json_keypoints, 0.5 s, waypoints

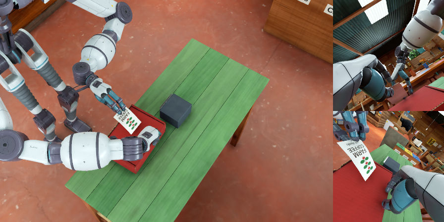R 796 -8 107, 0 2 -100, -2 100 2, 24, tips 24 37 153, 30 81 155, 6 81 155. L 615 18 196, 84 -7 -54, -54 6 -84, 16, tips 21 -39 153, 30 -76 155, 6 -76 154. Base. Camera 1234 -491 1565, -28 40 -87, 81 58 0
{"right": {"points": [795.9, -10.8, 226.8, 796.2, -30.1, 106.3, 795.3, 14.1, 107.4], "thumb": [24.4, 36.6, 153.3], "index": [30.0, 81.2, 154.8], "middle": [6.0, 81.2, 154.5]}, "left": {"points": [514.4, 25.7, 261.0, 605.1, 18.9, 180.6, 624.8, 16.9, 211.3], "thumb": [21.1, -39.1, 153.3], "index": [29.9, -76.0, 154.7], "middle": [6.2, -76.0, 154.3]}, "base": [0.0, 0.0, 0.000]}

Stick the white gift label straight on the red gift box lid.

{"right": {"points": [814.2, -10.5, 220.8, 814.2, -30.0, 100.1, 814.9, 16.5, 101.6], "thumb": [14.9, 33.0, 153.0], "index": [30.0, 81.3, 154.8], "middle": [6.0, 81.3, 154.5]}, "left": {"points": [525.9, 17.6, 259.0, 616.8, 9.9, 179.0, 636.0, 7.9, 209.0], "thumb": [21.4, -39.8, 153.4], "index": [29.9, -75.4, 154.8], "middle": [6.3, -76.1, 154.3]}, "base": [0.6, 0.0, 0.000]}
